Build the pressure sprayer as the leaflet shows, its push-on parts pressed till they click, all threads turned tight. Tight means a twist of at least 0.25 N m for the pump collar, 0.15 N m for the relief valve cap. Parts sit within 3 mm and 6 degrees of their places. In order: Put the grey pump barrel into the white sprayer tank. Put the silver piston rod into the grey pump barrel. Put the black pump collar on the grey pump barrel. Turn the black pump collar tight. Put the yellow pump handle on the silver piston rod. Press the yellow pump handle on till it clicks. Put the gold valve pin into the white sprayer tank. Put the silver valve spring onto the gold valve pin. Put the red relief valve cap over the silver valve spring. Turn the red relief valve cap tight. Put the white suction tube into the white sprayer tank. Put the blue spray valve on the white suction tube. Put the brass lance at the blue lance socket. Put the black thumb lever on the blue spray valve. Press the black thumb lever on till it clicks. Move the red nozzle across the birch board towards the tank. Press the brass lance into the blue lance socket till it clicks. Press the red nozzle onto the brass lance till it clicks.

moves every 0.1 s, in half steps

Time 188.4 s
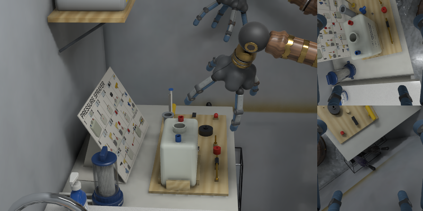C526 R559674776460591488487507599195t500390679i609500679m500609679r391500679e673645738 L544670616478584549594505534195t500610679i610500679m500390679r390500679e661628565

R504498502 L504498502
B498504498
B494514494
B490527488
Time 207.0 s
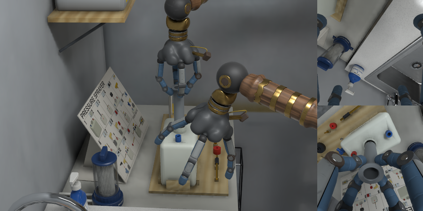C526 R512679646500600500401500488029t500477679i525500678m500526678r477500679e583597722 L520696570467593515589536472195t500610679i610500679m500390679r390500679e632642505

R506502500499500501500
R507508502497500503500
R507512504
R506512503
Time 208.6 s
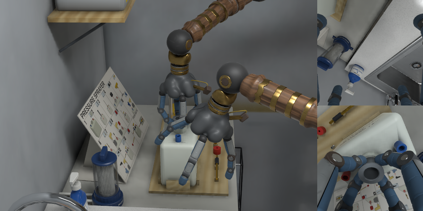C526 R512708646499600499401499488029t500477679i526500678m500526678r477500679e587612717 L520696570467593515589536472195t500610679i610500679m500390679r390500679e632642505

R504500502
Rt500510495i488500494m499487494r514499493
Rt500508496i490500495m499490495r511499495 L501498501499504501500e496504501
R504502502t500503499i497500499m500496499r504500499e495494491 L501498501491524505500e498512510
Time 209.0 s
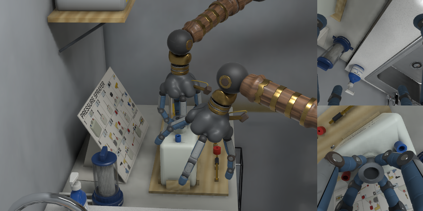C526 R512708646499600499401499487029t500477679i526500678m500526678r477500679e587612717 L520696570467593515588536471195t500610679i610500679m500390679r390500679e632642506

Rt500499500i501500500m500501500r499500500e496494490 L501500501483544508500e500516511
Rt500498500i501500500m500501500r498500500 L503500500480554508500e497510508
R504504502500500500500t500498500i501500500m499502500r497500500 L503498500481552507500e500514511
Rt500498499i502500499m499502499r496500500 L503498500489530505500
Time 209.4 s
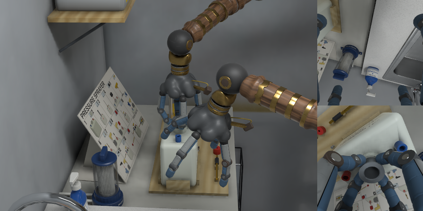C526 R512708646499600500401499487033t500475679i529500679m501528679r477500678e587611717 L520696570467593515569535436195t500610679i610500679m500390679r390500679e633645508

R504504502t500494499i505500499m499506499r491500501
R504508502t500489499i512500499m500511500r483500501 L504498502500500500500
Rt500489500i512500500r479500502
R504494502i507500501m500505501r478499504
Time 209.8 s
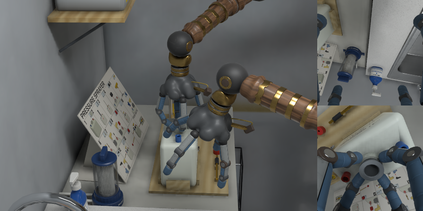C526 R512709647499600500401499487052t500465678i538500678m500537678r466500677e587611716 L520696570467593515566534433195t500610679i610500679m500390679r390500679e633645508

R503476503i500500501r493500502
R503466509498498504500r502500500
R504468518497496508500r505500500
R502474537497490517500r504500500
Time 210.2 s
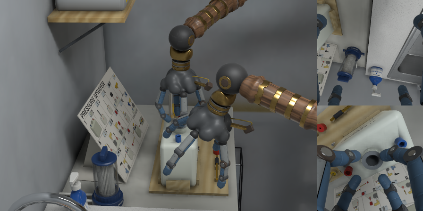C526 R512705648497600499401497486056t500462679i539500679m500538679r459500679e587609722 L520696570467593515566534433195t500610679i610500679m500390679r390500679e633645508

R500478555497486525500
R500482566498484530500e533496596
R500484569498482530500e536492593
R501486571502478528500e538490586
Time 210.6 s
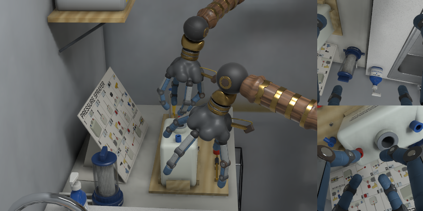C526 R511700662475597495407475474056t500462679i538500679m500538679r462500679e594608743 L520696570467593515566535433195t500610679i610500679m500390679r390500679e633645508

R500488575506476527500e536488576 L501498499
R495488582511474520500e531480564
R492486590515472510500e523468553
R491490589517470498500
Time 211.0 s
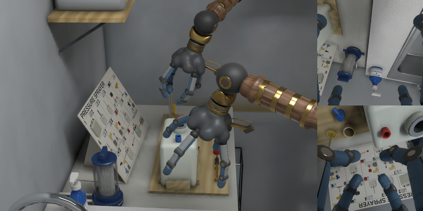C526 R509697680462592496419464454056t500462679i538500679m500538679r462500679e602603758 L520696570467593515566534433195t500610679i610500679m500390679r390500679e633645508

R488492586516472485500
R487494579513476476500
R488496572511478473500
R490500568508480470500
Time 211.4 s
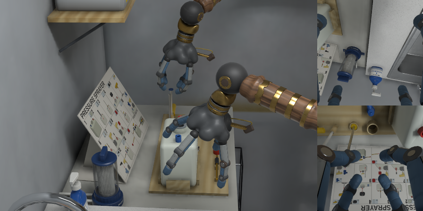C526 R507697697476597499426482435056t500462679i538500679m500538679r462500679e601596760 L520696570467593515566534433195t500610679i610500679m500390679r390500679e633645508

R489506563505482468500
R490518554502486470500
R495528541501488477500e473516451
R499528523500492486500e483514461
